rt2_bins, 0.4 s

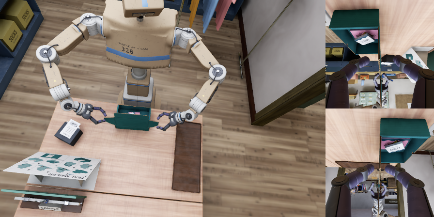R 465 -168 200, -2 71 -71, -100 -1 2, 19, tips 0 -18 146, 0 17 147. L 459 175 201, 0 -71 -71, 100 2 -2, 43, tips 0 33 146, 0 -26 146. Base. Camera 887 84 1303, -43 9 -90, -6 99 13

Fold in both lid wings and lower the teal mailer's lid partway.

0 128 137 119 128 128 128 216 128 128 128 128 128 128 128 119 119 128 128 128 212 128 122 128 128 132 128 128 128 128
